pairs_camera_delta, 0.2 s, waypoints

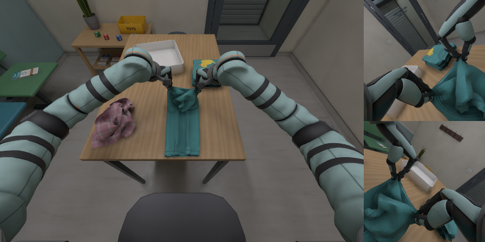R 65 -139 562, -17 48 86, -29 -86 42, 0, tips 15 26 104, 18 38 104, 3 36 104. L -51 -149 566, 17 48 86, -30 86 -42, 0, tips 14 -29 104, 18 -40 105, 3 -38 105. Base. Head 0 48. Camera 1317, 0 -54 -84

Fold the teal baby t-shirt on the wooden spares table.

R: position x=-1 y=+7 z=-14 rotation rx=+0.4 ry=-0.3 rz=-0.4 thumb thumb_x=+3 thumb_y=+35 thumb_z=-18 index index_x=-4 index_y=-22 index_z=-14 middle middle_x=+2 middle_y=-9 middle_z=-6 | L: position x=+0 y=+7 z=-14 rotation rx=+0.9 ry=+0.3 rz=+0.4 grip=+1 thumb thumb_x=+4 thumb_y=-36 thumb_z=-20 index index_x=-4 index_y=+24 index_z=-14 middle middle_x=+2 middle_y=+11 middle_z=-8
